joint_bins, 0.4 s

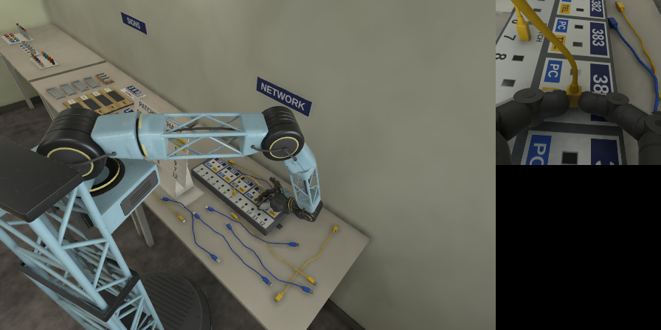R joints 56 86 5 74 44 71 -72, 568 -327 59, 29 83 -47, 95 -31 3, 7, tips 0 -21 157, 30 98 175, 0 10 161, -30 95 176. Torso joints 771. Base. Camera -250 -558 1050, 68 26 -69, 41 -91 6

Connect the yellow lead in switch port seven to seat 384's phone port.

128 129 128 127 128 128 128 17 128 121 131 128 128 128 128 141 135 128 128 128 128 128 128 128
